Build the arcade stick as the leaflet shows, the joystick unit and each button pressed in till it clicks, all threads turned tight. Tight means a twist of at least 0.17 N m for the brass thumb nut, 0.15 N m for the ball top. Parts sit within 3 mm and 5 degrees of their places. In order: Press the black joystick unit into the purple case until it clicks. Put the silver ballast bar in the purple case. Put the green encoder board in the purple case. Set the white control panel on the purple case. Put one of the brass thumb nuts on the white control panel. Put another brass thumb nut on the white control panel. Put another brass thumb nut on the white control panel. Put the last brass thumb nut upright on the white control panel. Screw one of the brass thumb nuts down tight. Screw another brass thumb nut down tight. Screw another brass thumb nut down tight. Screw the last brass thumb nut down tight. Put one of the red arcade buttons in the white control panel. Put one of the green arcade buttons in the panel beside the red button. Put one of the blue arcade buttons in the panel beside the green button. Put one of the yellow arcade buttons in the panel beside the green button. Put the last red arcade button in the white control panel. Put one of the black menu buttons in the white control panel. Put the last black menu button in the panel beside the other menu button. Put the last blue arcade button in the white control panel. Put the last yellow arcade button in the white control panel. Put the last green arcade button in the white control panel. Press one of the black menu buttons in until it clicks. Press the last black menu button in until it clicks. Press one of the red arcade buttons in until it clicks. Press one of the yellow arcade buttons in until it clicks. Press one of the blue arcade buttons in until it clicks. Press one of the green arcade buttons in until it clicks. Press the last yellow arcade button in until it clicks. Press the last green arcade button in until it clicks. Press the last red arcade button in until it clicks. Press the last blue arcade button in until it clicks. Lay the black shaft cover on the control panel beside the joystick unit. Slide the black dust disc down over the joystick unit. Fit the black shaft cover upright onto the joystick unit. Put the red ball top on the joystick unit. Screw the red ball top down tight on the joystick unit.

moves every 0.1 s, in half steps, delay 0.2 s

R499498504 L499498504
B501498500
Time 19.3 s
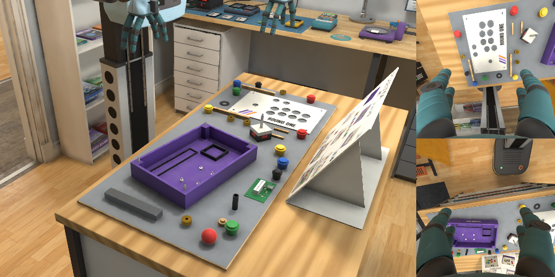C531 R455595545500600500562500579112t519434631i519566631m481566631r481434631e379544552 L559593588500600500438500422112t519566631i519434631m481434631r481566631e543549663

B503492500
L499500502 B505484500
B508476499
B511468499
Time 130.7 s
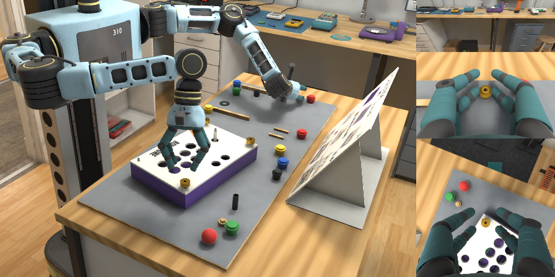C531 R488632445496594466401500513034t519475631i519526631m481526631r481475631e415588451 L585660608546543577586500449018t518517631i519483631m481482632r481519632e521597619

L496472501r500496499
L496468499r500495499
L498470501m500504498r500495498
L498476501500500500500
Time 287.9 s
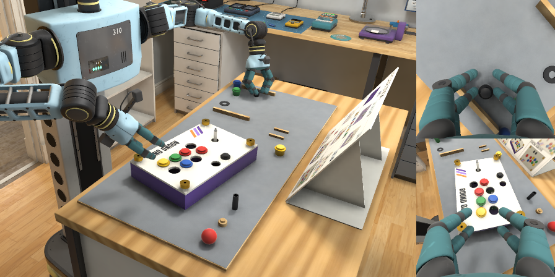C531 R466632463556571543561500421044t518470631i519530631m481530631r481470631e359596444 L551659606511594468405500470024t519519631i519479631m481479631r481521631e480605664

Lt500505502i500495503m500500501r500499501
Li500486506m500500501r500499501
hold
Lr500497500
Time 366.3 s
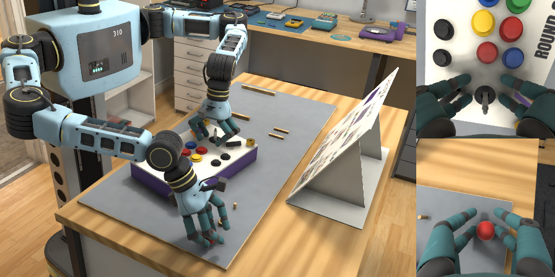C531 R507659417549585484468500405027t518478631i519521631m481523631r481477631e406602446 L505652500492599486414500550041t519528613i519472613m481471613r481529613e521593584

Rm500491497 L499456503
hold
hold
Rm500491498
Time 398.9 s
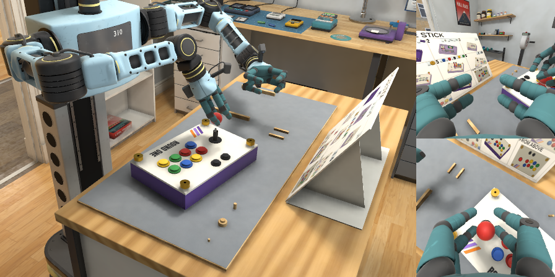C531 R511632505552585504507500400027t518478631i519521631m481522631r481478631e422587456 L548625535520507402402500479039t518528612i519472612m481473612r481527612e500599653

R496514499r500517494
R496510501
R498508501
R498506501
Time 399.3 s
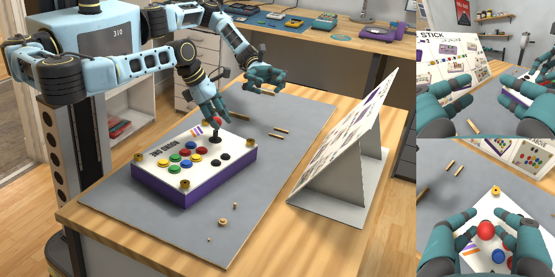C531 R511636505552585504507500400027t518478631i519521631m481522631r481478631e422589456 L548625535520507402402500479039t518528612i519472612m481473612r481527612e500599653

R497504499t500491500i500510500m500492496r500507496
R496502499m500494496r500505496
Rm500495496r500504497
Rm500497497r500503498
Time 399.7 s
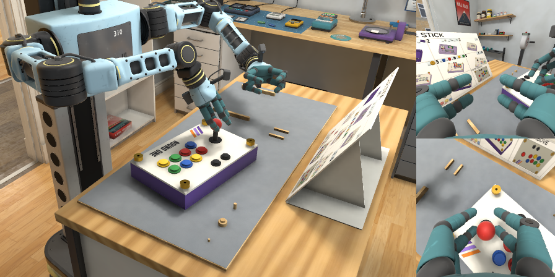C531 R511637505552585504507500400034t518474631i519525631m481523631r481478630e422589456 L548625535520507402402500479039t518528612i519472612m481473612r481527612e500599653

Rm500498498r500501499
Rm500499499r500500499
Rm500501500r500499500
Rm500502501r500498501
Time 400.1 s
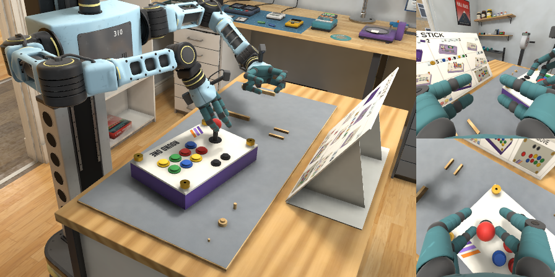C531 R511637505552585504507500400046t518469631i519531631m481524629r481477629e422589456 L549625535520507402402500479039t518528612i519472612m481473612r481527612e500599653

Rm500503501r500497501
Rm500504502r500495502
Rm500505501r500495501
Rm500505501r500495501
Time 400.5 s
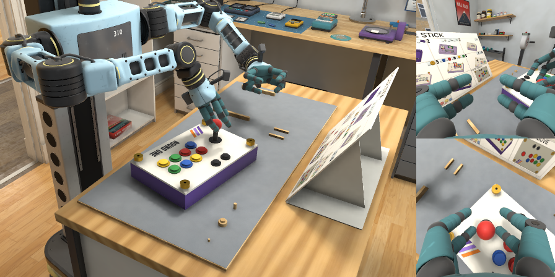C531 R511637505552585504507500400046t518469631i519531631m481526630r481474630e422589456 L548624535520507402402500479039t518528612i519472612m481473612r481527612e500599653

R499500503491486505500
R498502507478456514500
R500502513464426524500
R497502516461408527500
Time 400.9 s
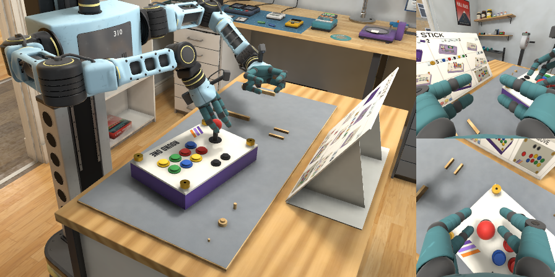C531 R511637505550586503512497401046t518469631i519531631m481530631r481469631e424588457 L548625535520507402402500479039t518528612i519472612m481473612r481527612e500599653

R495502515463402528500
R491502512470400528500
R489502510474398528500
R488502508480398526500
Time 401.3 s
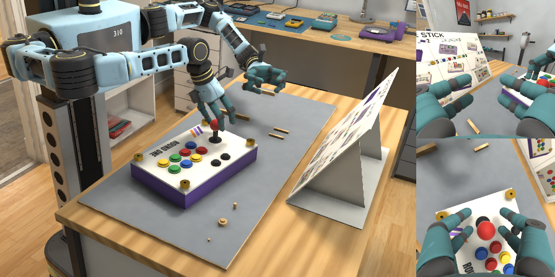C531 R511638508532595505564483425046t518469631i519531631m481531631r481469631e430587463 L549625535521507402402500479039t518528612i519472612m481473612r481527612e500599653

R488502507486396526500
R486500503491396527500
R485500501495410523500t500510500i500490500m500490500r500510500
R490500502499440515500t500507498i500489498m500489498r500511498
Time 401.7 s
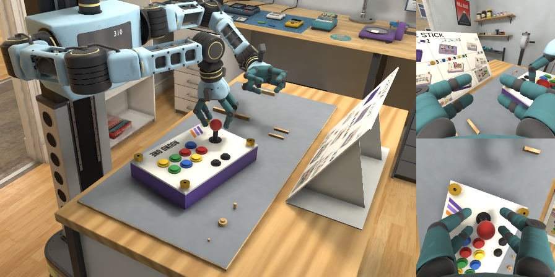C531 R509639509511599508598491481046t518469631i519531631m481531631r481469631e436588470 L548625535521507402402500479039t518528612i519472612m481473612r481527612e500599653

R494498500500470506500t500503500i500497500m500498500r500503500
R496498499t500504500i500496500m500496500r500505500
Rt500507499i500490498m500490498r500511498
Rt500520493i500470488m500470488r500530488
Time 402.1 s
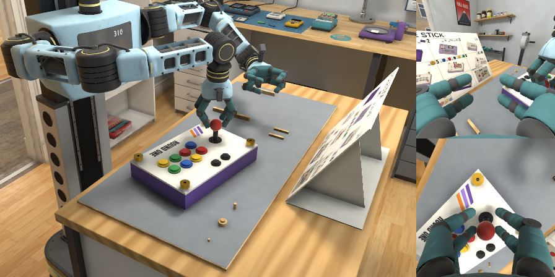C531 R507639509499600508599500516032t518475630i519524630m481525630r481476631e438588473 L549625535521507402402500479039t518528612i519472612m481473612r481527612e500599653

Rt500528485i500458474m500456474r500543473
Rt500522488i500466478r500542474
R500498500500522500500t500488506i500518508m500498501r500501501
R506498500500566500500t500487506i500520509
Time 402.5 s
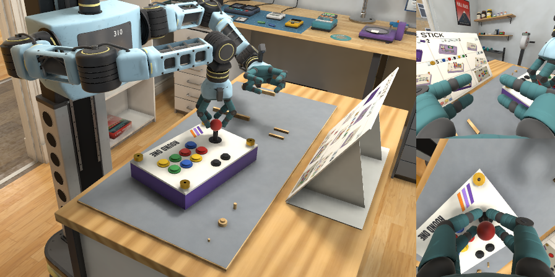C531 R507639509499600508599500516000t518492625i519502622m481522630r481479630e438588473 L549625535520507402402500479039t518528612i519472612m481473612r481527612e500599653

R512498498500606500500t500487506i500520508
R515500495500630500500m500496500r500503500
R516500490500636500500i500505501m500495499
R512500485499638498500m500494499r500504499
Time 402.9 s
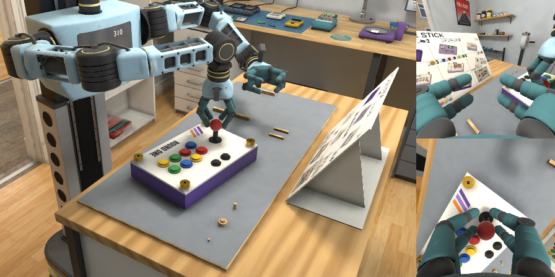C531 R509639509502600508596500473023t518480631i519519630m481524632r481477632e438587473 L548625535520507402402500479039t518528612i519472612m481473612r481527612e500599653

R508498482499638498500t500501500m500494499e499482503
R506498481499638498500i500499501m500493499r500505499e499480504
R501498480499638498500i500499500
R497498480499638498500m500493498r500506498
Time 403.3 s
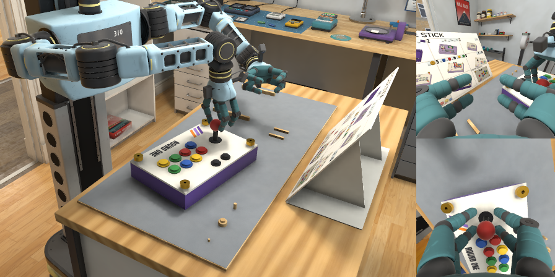C531 R512639506507600503542500409026t518479631i519521631m481523632r481477632e438585474 L549625535520507402402500479039t518528612i519472612m481473612r481527612e500599653

R493500479499638498500
R489500481500638500500m500492498r500507498
R484498485500638500500m500492498
R481498488500638500500r500508498
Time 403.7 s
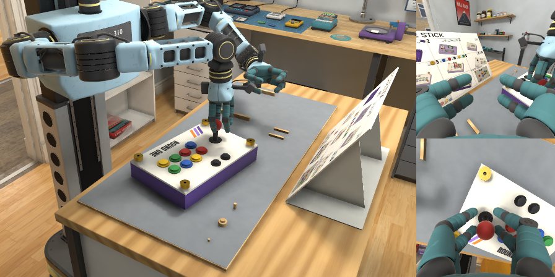C531 R512639503508600496458500409025t518479631i519520631m481522632r481477632e437582474 L548625535520507402402500479039t518528612i519472612m481473612r481527612e500599653

R480498490499638498500m500492497
R477498495500638500500m500491497r500509497
R477498500500638500500
R478498504500638500500r500510497e502486510
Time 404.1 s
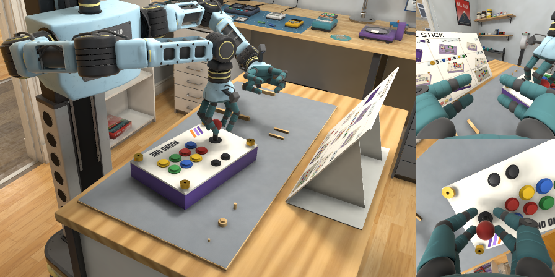C531 R509639500503600492404500473025t518479631i519520631m481522632r481477632e437580474 L548625535520507402402500479039t518528612i519472612m481473612r481527612e500599653

R477498506500636500500
R479498512500636500500m500490497
R482498515500638500500r500511497
R487498517500638500500m500489497
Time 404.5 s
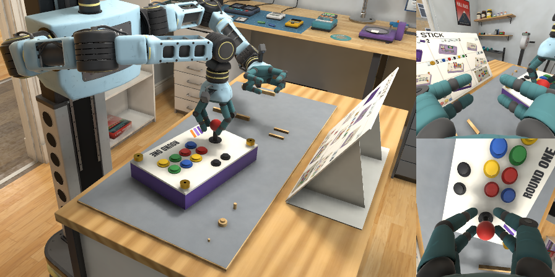C531 R505639501496600493417501555025t518479631i519520631m481522631r481477631e437578475 L548625535520507402402500479039t518528612i519472612m481473612r481527612e500599653

R490498519500638500500
R494498519502638499500r500512497
R499498520502638499500
R502498518502638499500m500488496r500513497
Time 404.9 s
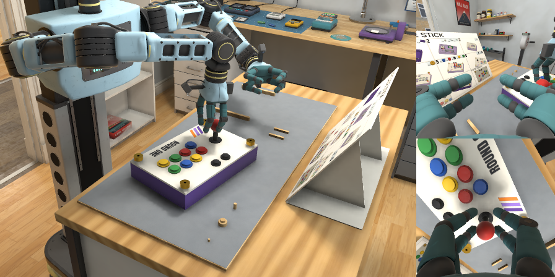C531 R503639504492600498488501599025t518479631i519520631m481522631r481477631e437576476 L548625535520507402402500479039t518528612i519472612m481473612r481527612e500599653

R504498516502618499500t500491500i500510500m500498498r500503498
R502498510500576500500m500500498r500501498
R499498504500536500500m500501498r500500498
Rm500502498r500499498
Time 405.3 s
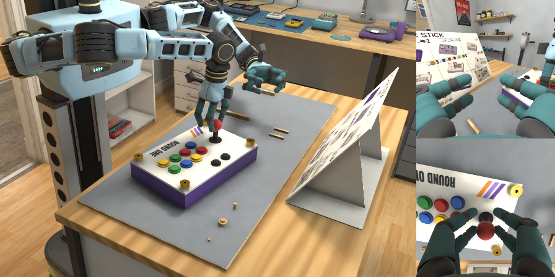C531 R504639508494600505562500578032t518476632i519524631m481523631r481477631e437575477 L548625535520507402402500479039t518528612i519472612m481473612r481527612e500599653

Rm500502499r500498499
Rm500503500r500497500
Rm500504501r500496501
Rm500504501r500496501
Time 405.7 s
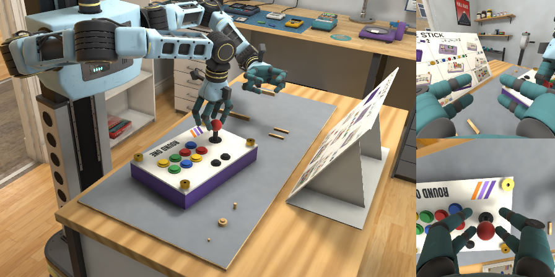C531 R505639508494600505569501572043t518470631i519530631m481526630r481474630e437575477 L548625535520507402402500479039t518528612i519472612m481473612r481527612e500599653

R494500496500478500500m500504501r500496501
R492500490500432500500
R490500484500392500500
R491498482500370500500
R495498481500364500500
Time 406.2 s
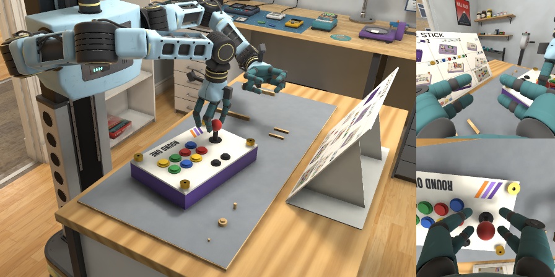C531 R504639506492600503541500591044t518470631i519530631m481530631r481470631e437576476 L548625535520507402402500479039t518528612i519472612m481473612r481527612e500599653

R499498479500362500500
R501500480500362500500
R507498483498362501500
R510498486498362501500
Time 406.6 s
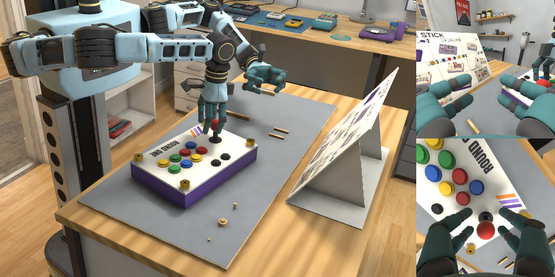C531 R504639503493600497458500591044t518470631i519530631m481530631r481470631e437578475 L548625535520507402402500479039t518528612i519472612m481473612r481527612e500599653

R513500489500362500500
R514500493500362500500e500504500
R516498496499362498500
R517498500499362498500
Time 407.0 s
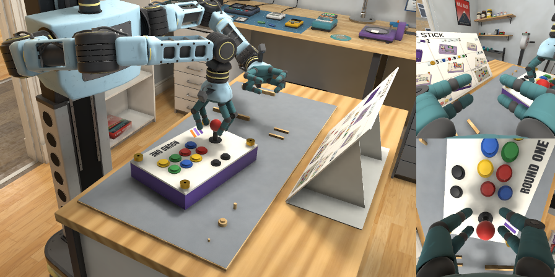C531 R507639500497600492404499526044t518470631i519530631m481530631r481470631e437580475 L548625535520507402402500479039t518528612i519472612m481473612r481527612e500599653

R517498505500362500500
R516500509500362500500
R513500512500362500500
R510498516499362498500
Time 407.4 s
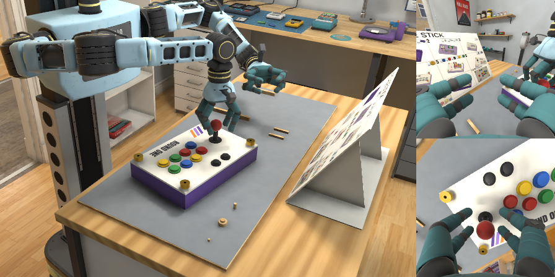C531 R510639501504600493417499444044t518470631i519530631m481530631r481470631e437581475 L548625535520507402402500479039t518528612i519472612m481473612r481527612e500599653

R504498518499362498500
R500498519500362500500
R499498520500362500500
R494500519502362499500
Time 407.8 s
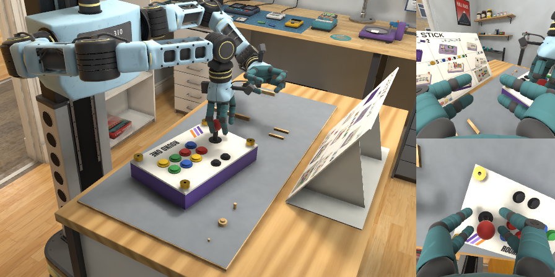C531 R512639504508600498490499401044t518470631i519530631m481530631r481470631e437584474 L548625535520507402402500479039t518528612i519472612m481473612r481527612e500599653

R490500519502364499500
R484500514500364500500
R481500513500362500500
R480498509500362500500
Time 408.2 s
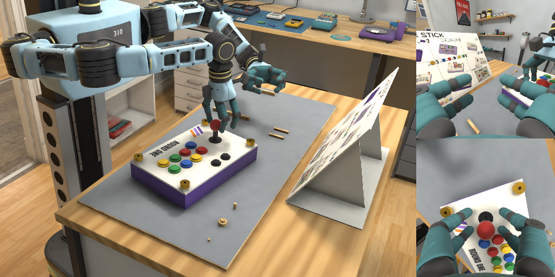C531 R511639508506600505568499427044t518470631i519530631m481530631r481470631e438586473 L548625535520507402402500479039t518528612i519472612m481473612r481527612e500599653

R479498506501362502500
R480500503501382502500t500506499i500495500m500490500r500505500
R485500501500424500500
R492498501500464500500m500496500
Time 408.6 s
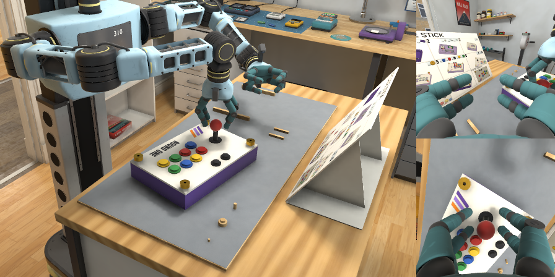C531 R508639509500600508600500502042t518471631i519530631m481529631r481470631e438588473 L548625535520507402402500479039t518528612i519472612m481473612r481527612e500599653

Rt500505500i500495500m500499500r500505500
R496498499i500495500m500501500r500505500
Ri500495500m500501500
Rt500505498i500490497m500489497r500510497
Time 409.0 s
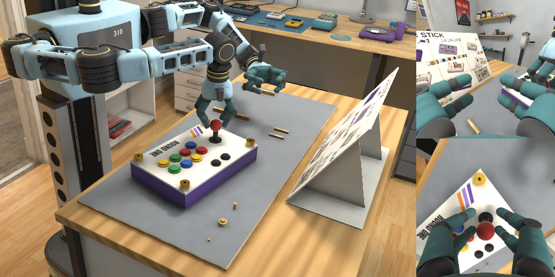C531 R507639509498600508598500518029t518478631i519524631m481524631r481476631e438589473 L548625535520507402402500479039t518528612i519472612m481473612r481527612e500599653

Rt500515494i500476490m500473490r500525490
R502500499500522500500t500523489i500465481m500461480r500537480
R508498499500566500500t500517492i500474486m500465483r500534483
R512498498499608498500t500488505i500516507m500499501r500502501
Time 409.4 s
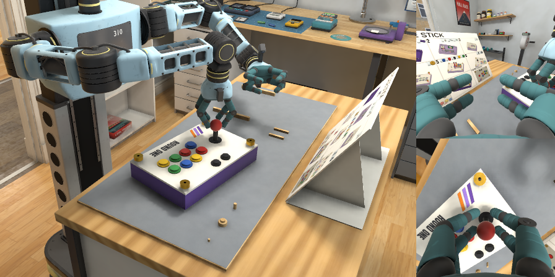C531 R507639509499600508599500515000t518491626i519504624m481522630r481478631e438589473 L549625535520507402402500479039t518528612i519472612m481473612r481527612e500599653

R515498495499630498500t500487506i500519508m500499501e499484503
R514498491499638498500i500518507m500498501
R512500487500638500500r500504500
R509500484501638497500m500495499
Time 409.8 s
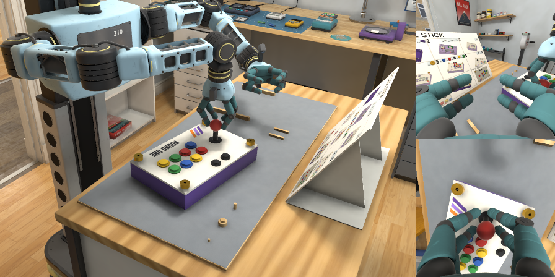C531 R510639508504600506583500445020t518481631i519517630m481524632r481477632e438586473 L548625535520507402402500479039t518528612i519472612m481473612r481527612e500599653

R506500481501638497500i500501500r500505499
R501500478499638498500m500494499r500505499
R497500480500638500500m500494499r500506499
R493500479500638500500m500493498r500506498
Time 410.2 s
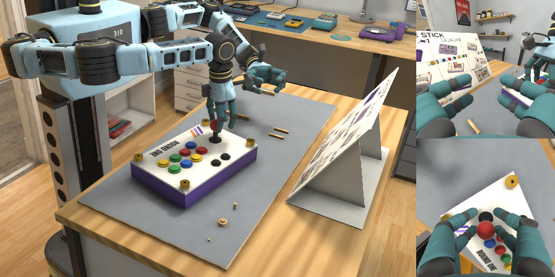C531 R512639505508600501512500401025t518479631i519521631m481523632r481477632e437584474 L548625535520507402402500479039t518528612i519472612m481473612r481527612e500599653

R489500481499638498500r500507498
R486500484499638498500m500492498
R481500488499638498500r500508498
R480498490500638500500m500492498
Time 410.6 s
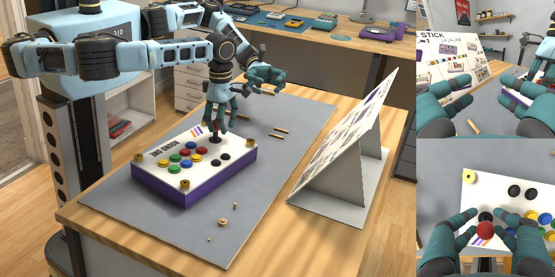C531 R511639501506600494432500427025t518479631i519520631m481523632r481477632e437582474 L548625535520507402402500479039t518528612i519472612m481473612r481527612e500599653

R476498494500638500500
R476500498500638500500m500491498r500509498e503486509
R475500502500638500500r500509497
R477500508500638500500m500490497r500510497
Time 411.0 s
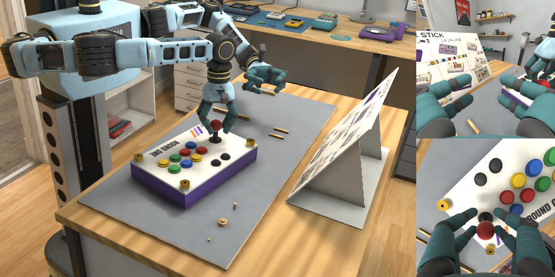C531 R508639500500600492400500504025t518479631i519520631m481523632r481477632e437580474 L549625535520507402402500479039t518528612i519472612m481473612r481527612e500599653

R481498511500638500500
R484500514500638500500m500490497r500511497
R487498517500638500500
R490498519500638500500m500489497r500512497
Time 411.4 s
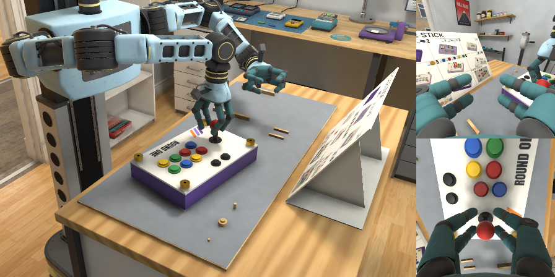C531 R504639502494600494438501579025t518479631i519520631m481522632r481477632e437578475 L548625535520507402402500479039t518528612i519472612m481473612r481527612e500599653

R494498519502638499500r500512496
R499500520502638499500r500513496
R502500518502638499500m500488497
R504498516500618500500t500491499i500510500m500498497r500503497
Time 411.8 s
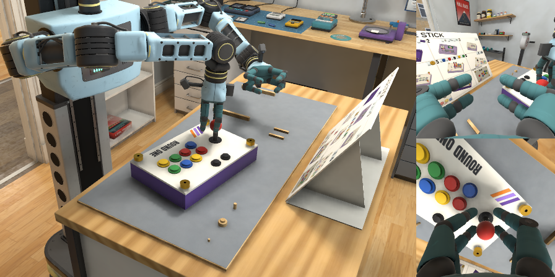C531 R503639506492600501520501598025t518479631i519520631m481522631r481477631e437576476 L548625535520507402402500479039t518528612i519472612m481473612r481527612e500599653

R503498509500576500500m500500497r500502497
R499498504502536499500t500492500m500501498r500500498
R498498501502512499500i500504500m500502499r500500498
Rm500502500r500499499
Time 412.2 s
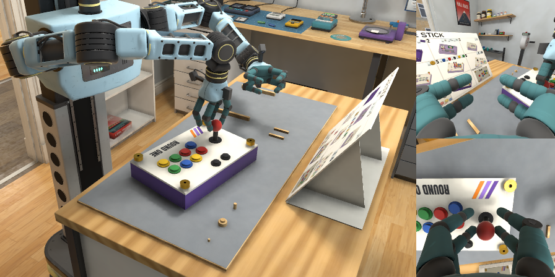C531 R505639508494600505568500573041t518471631i519529631m481524630r481476630e437575477 L549625535520507402402500479039t518528612i519472612m481473612r481527612e500599653

Rm500503500r500498500
Rm500504501r500497500
Rm500504501r500496501
R494498496500478500500r500496502
R490498491500434500500m500502501
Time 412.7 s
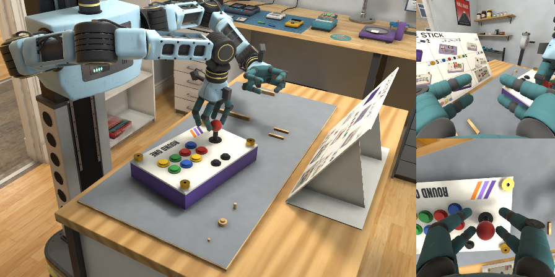C531 R505639508494600506569500572044t518470631i519530631m481527630r481474629e437575477 L548625535520507402402500479039t518528612i519472612m481473612r481527612e500599653

R488498485500392500500
R491500482500370500500
R495500481498364501500
R500500481500362500500
